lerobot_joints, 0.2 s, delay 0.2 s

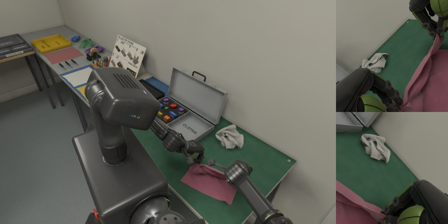R joints 72 35 -94 108 -147 56 -118, 495 -41 91, 10 3 -99, 88 46 10, 0, tips 18 45 124, 27 51 126, 5 39 121, -10 43 56, -22 42 51. L joints 59 46 -89 132 16 -85 87, 407 125 92, 11 0 -99, -99 3 -11, 0, tips 17 -42 123, 26 -53 125, 7 -51 124, -10 -43 56, -22 -42 51. Torso joints 455. Base. Camera -51 -407 937, 39 68 -62, 86 -52 -2
{"right_j1.pos": 71.7, "right_j2.pos": 34.9, "right_j3.pos": -94.1, "right_j4.pos": 108.3, "right_j5.pos": -147.3, "right_j6.pos": 56.3, "right_j7.pos": -117.9, "right_grip.pos": 0, "right_thumb_x.pos": 17.7, "right_thumb_y.pos": 44.8, "right_thumb_z.pos": 124.0, "right_index_x.pos": 26.7, "right_index_y.pos": 50.8, "right_index_z.pos": 125.9, "right_middle_x.pos": 5.1, "right_middle_y.pos": 38.7, "right_middle_z.pos": 120.6, "right_ring_x.pos": -9.8, "right_ring_y.pos": 42.6, "right_ring_z.pos": 55.7, "right_little_x.pos": -21.8, "right_little_y.pos": 41.7, "right_little_z.pos": 50.9, "left_j1.pos": 59.2, "left_j2.pos": 45.8, "left_j3.pos": -89.3, "left_j4.pos": 131.7, "left_j5.pos": 16.1, "left_j6.pos": -85.4, "left_j7.pos": 87.0, "left_grip.pos": 0, "left_thumb_x.pos": 17.2, "left_thumb_y.pos": -41.9, "left_thumb_z.pos": 122.9, "left_index_x.pos": 26.2, "left_index_y.pos": -52.7, "left_index_z.pos": 125.2, "left_middle_x.pos": 6.6, "left_middle_y.pos": -50.8, "left_middle_z.pos": 124.2, "left_ring_x.pos": -9.7, "left_ring_y.pos": -42.9, "left_ring_z.pos": 56.2, "left_little_x.pos": -21.8, "left_little_y.pos": -41.9, "left_little_z.pos": 51.0, "t1.pos": 455.4, "forward.pos": 0.0, "left.pos": 0.0, "turn_left.pos": 0.0}

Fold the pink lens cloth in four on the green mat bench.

{"right_j1.pos": 68.0, "right_j2.pos": 38.5, "right_j3.pos": -94.6, "right_j4.pos": 113.3, "right_j5.pos": -154.3, "right_j6.pos": 56.1, "right_j7.pos": -114.2, "right_grip.pos": 0, "right_thumb_x.pos": 19.2, "right_thumb_y.pos": 74.1, "right_thumb_z.pos": 107.8, "right_index_x.pos": 17.9, "right_index_y.pos": 32.9, "right_index_z.pos": 117.6, "right_middle_x.pos": 4.3, "right_middle_y.pos": 33.1, "right_middle_z.pos": 116.7, "right_ring_x.pos": -10.2, "right_ring_y.pos": 42.0, "right_ring_z.pos": 56.2, "right_little_x.pos": -21.2, "right_little_y.pos": 40.9, "right_little_z.pos": 51.8, "left_j1.pos": 56.6, "left_j2.pos": 43.8, "left_j3.pos": -92.9, "left_j4.pos": 133.7, "left_j5.pos": 9.5, "left_j6.pos": -88.8, "left_j7.pos": 90.7, "left_grip.pos": 0, "left_thumb_x.pos": 18.6, "left_thumb_y.pos": -67.7, "left_thumb_z.pos": 109.9, "left_index_x.pos": 19.9, "left_index_y.pos": -38.4, "left_index_z.pos": 118.6, "left_middle_x.pos": 4.8, "left_middle_y.pos": -39.0, "left_middle_z.pos": 117.4, "left_ring_x.pos": -9.8, "left_ring_y.pos": -43.1, "left_ring_z.pos": 56.1, "left_little_x.pos": -21.2, "left_little_y.pos": -41.1, "left_little_z.pos": 51.6, "t1.pos": 455.6, "forward.pos": 0.0, "left.pos": 0.0, "turn_left.pos": 0.0}
